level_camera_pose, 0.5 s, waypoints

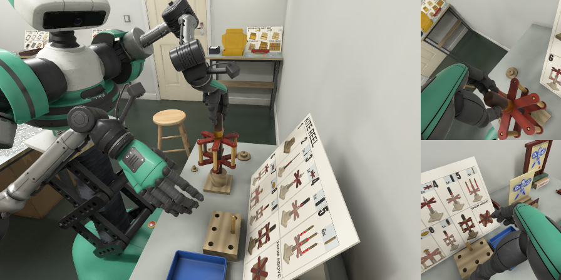R -65 325 370, 57 75 32, 48 1 -88, 96, tips 15 -12 123, 21 106 124, 4 106 125, -13 107 122, -28 104 102. L 12 295 609, 0 100 0, -49 0 -87, 19, tips 15 -29 124, 24 -64 126, 6 -63 125, -10 -43 56, -22 -42 51. Base. Camera 549, -2 52 86, 100 3 0
R484581342557575532548501412096t500500500i500500500m500500500r500500500l500500500 L503574402500600500451500413019t500500500i500500500m500500500r500500500l500500500 B500500500

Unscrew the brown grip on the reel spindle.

R484581343 L503574403499600500418499442027t500504500i500496500m500496500l501500500
